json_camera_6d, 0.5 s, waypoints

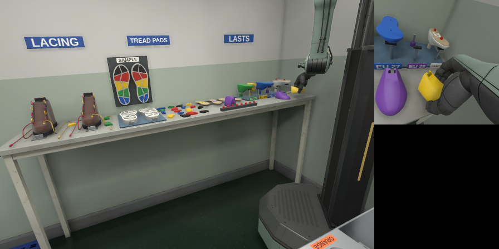R 829 -259 1390, -13 91 40, 28 -36 89, 60, tips 19 16 148, 30 95 150, 8 94 150, -13 52 68. Base. Camera 1111, -7 -95 -31
{"arm": {"position": [0.829, -0.259, 1.390], "rotation": [-0.952, -0.230, 0.203, 0.277, -0.355, 0.893], "gripper": 0.060, "thumb": [0.019, 0.016, 0.148], "index": [0.030, 0.095, 0.150], "middle": [0.008, 0.094, 0.150], "ring": [-0.013, 0.052, 0.068]}, "base": [0.000, 0.000, 0.000]}

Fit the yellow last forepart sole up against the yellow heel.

{"arm": {"position": [0.822, -0.265, 1.386], "rotation": [-0.893, 0.212, 0.397, 0.372, -0.147, 0.916], "gripper": 0.045, "thumb": [0.020, 0.036, 0.146], "index": [0.030, 0.084, 0.149], "middle": [0.007, 0.083, 0.147], "ring": [-0.013, 0.052, 0.068]}, "base": [0.000, 0.000, 0.000]}
